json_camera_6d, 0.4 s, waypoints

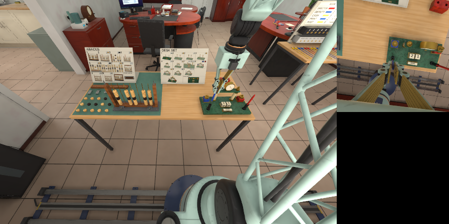R 307 -144 711, 0 62 78, 100 -1 1, 9. Base. Camera 1446, 0 -62 -79
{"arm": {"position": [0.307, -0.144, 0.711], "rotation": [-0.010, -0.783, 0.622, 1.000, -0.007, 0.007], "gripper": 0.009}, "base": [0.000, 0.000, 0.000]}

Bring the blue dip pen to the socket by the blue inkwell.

{"arm": {"position": [0.307, -0.136, 0.720], "rotation": [-0.010, -0.787, 0.617, 1.000, -0.007, 0.007], "gripper": 0.000}, "base": [0.000, 0.000, 0.000]}
